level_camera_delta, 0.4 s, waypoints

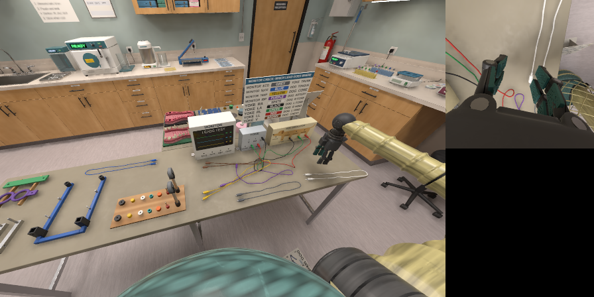R 543 610 589, -3 100 1, -12 1 -99, 58. Base. Head -16 42. Camera 1516, -1 67 74, 100 2 0

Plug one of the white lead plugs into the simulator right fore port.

R487538463499477500500 B500500500 E501500
